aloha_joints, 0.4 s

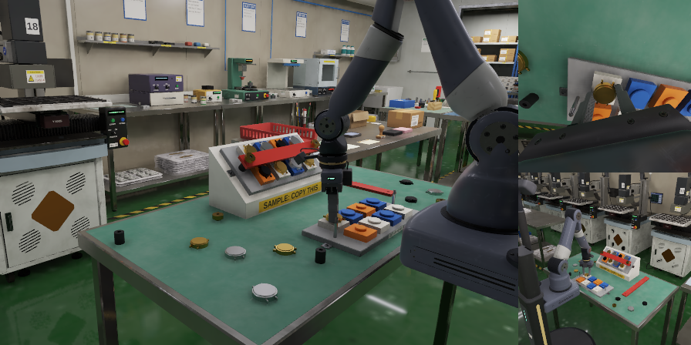R joints -14 39 113 -3 33 -14, 371 71 48, -8 -5 -100, 50 -86 0, 40. Torso joints 527. Base. Camera -129 871 404, 66 -70 -27, -72 -69 3
[-0.242, 0.686, 1.971, -0.051, 0.570, -0.241, 0.36, 0.527, 0.000, 0.000, 0.000]

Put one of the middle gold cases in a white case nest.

[-0.240, 0.697, 1.972, -0.052, 0.559, -0.242, 0.27, 0.527, 0.000, 0.000, 0.000]
